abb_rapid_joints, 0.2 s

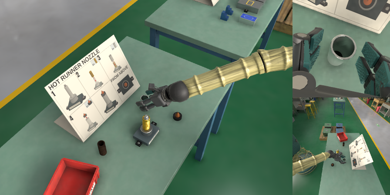R joints 150 60 15 105 -115 -39 -111, 821 -582 67, 68 -22 -70, -30 -95 1, 71. Torso joints 480. Camera 591 240 1067, 18 -63 -75, -96 -27 0
MoveAbsJ [150.0,59.6,15.0,104.5,-114.6,-38.8,-110.6], vmax, fine, tool0;
g_MoveTo 70.5;
Set_torso [480.0];

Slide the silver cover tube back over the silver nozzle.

MoveAbsJ [147.9,59.2,15.5,103.6,-116.0,-37.5,-109.3], vmax, fine, tool0;
Set_torso [479.1];
